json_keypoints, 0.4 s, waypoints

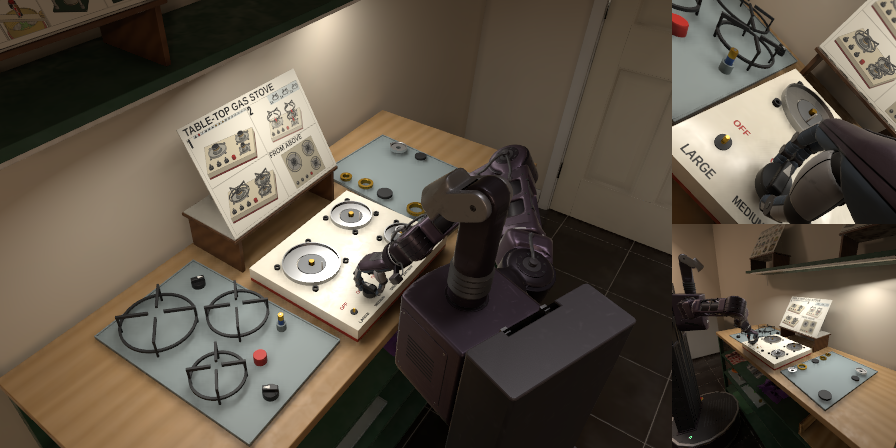R 405 -80 876, 0 0 -100, 88 47 0, 29, tips 13 18 104, 20 60 106, 5 59 105, -8 36 47, -18 35 43. Base. Camera -372 504 1873, 65 -41 -64, -53 -85 0
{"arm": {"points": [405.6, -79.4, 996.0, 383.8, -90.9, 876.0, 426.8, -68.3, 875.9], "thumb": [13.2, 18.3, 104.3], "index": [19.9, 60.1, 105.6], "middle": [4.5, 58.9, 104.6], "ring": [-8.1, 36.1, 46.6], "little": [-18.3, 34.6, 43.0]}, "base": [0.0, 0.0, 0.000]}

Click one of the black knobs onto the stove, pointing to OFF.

{"arm": {"points": [405.7, -79.5, 986.0, 390.6, -87.5, 866.0, 420.6, -71.7, 866.0], "thumb": [13.2, 35.3, 100.3], "index": [18.7, 50.9, 103.9], "middle": [5.3, 52.2, 102.8], "ring": [-8.2, 36.2, 46.3], "little": [-17.8, 33.9, 43.7]}, "base": [0.0, 0.1, 0.000]}
